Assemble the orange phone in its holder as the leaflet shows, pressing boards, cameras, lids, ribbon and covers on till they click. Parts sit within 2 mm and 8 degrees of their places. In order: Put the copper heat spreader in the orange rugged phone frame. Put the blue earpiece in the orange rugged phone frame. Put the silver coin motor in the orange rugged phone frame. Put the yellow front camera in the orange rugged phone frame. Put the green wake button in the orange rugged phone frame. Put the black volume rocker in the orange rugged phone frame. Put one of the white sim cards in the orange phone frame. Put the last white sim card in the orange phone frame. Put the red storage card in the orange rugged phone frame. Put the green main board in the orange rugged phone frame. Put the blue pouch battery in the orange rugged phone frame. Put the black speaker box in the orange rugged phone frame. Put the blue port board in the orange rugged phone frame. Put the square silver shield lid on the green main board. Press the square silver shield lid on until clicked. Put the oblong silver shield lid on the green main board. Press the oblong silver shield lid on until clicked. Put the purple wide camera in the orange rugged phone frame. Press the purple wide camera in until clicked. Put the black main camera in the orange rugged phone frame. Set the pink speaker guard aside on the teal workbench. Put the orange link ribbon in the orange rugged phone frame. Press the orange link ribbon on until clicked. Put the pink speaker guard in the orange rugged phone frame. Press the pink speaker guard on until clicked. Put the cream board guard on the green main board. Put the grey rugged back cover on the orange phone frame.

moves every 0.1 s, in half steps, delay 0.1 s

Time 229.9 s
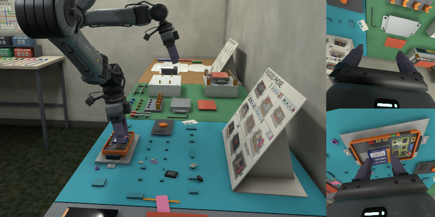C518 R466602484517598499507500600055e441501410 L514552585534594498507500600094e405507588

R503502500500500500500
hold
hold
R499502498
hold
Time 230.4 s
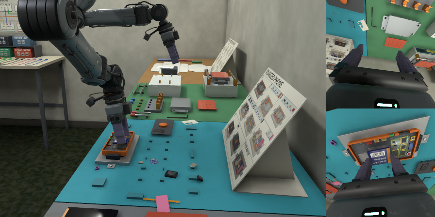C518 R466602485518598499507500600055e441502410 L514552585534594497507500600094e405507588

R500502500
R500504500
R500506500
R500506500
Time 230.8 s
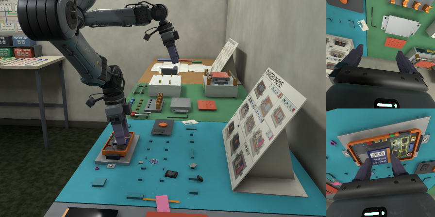C518 R466603485518598499507500600055e441502410 L514552585534594497507500600094e405507588

R500508500
R500508500
R500508500
R500506500
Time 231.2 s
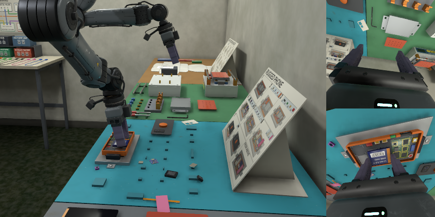C518 R466605485518598499507500600055e441502411 L514552585534594497507500600094e405507588

R500504500
R500504500
hold
hold
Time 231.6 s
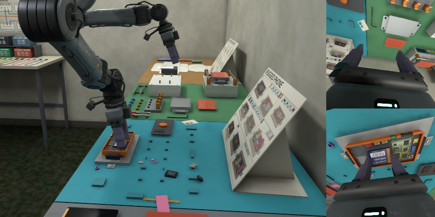C518 R466606485517598499507500600055e441502411 L514552585534594497507500600094e405507588

R500500500500500500500
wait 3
R500500500500500500510
R500500500500500500504
hold
hold
R500498500
R500494500
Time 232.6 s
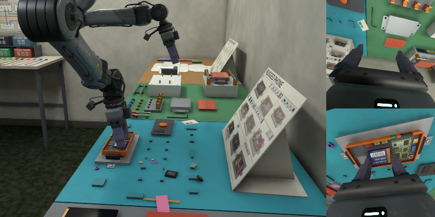C518 R466606485517599499507500600059e441502411 L514552585534594497507500600094e405507588

R500490500
R500484500
R504482495500496500500
R512486486498488501500
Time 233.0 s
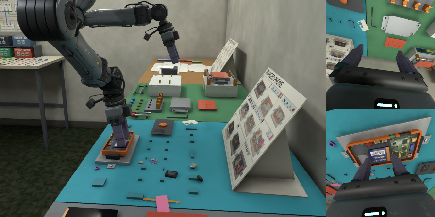C518 R466603485517599499507499600059e441501410 L514552585534594497507500600094e405507588

R529494472495472503500
R553500450493450507500
R572502429491432509500
R583502413491422511500e552468470
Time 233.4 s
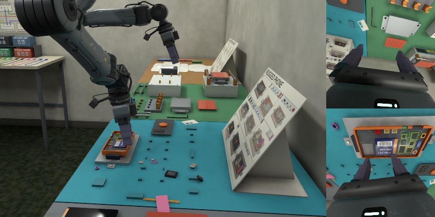C518 R475602477514599500479503598059e445496404 L514552585534594497507500600094e405507588

R586504411492416513500
R588504410493414515500
R580504413495418513500
R576502424498428511500
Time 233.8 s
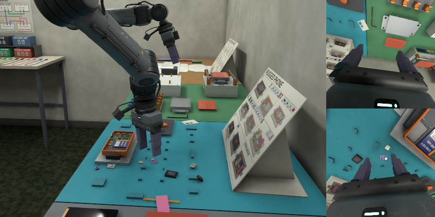C518 R494603458505600500424504565059e458490400 L514552585534594497507500600094e405507588

R560502440499442508500
R538502463499464506500
R517502483500482503500
R505500494
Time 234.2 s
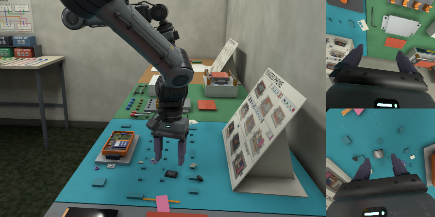C518 R505603446500600500406499533059e465488400 L514552585534594497507500600094e405507588

hold
hold
hold
R500510500500500500492
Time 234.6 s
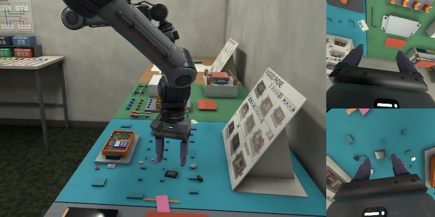C518 R505603446500600500405499532059e465488400 L514552585534594497507500600094e405507588

R500520500
R498530501
R500534500
R500530500500500500492
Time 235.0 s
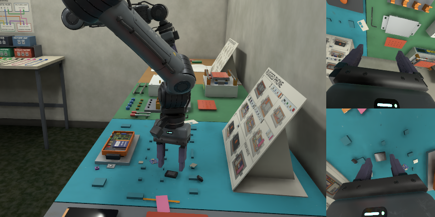C518 R505609446499600500405499532051e465491403 L514552585534594497507500600094e405507588

R500520500
R500512500
R500508500
hold
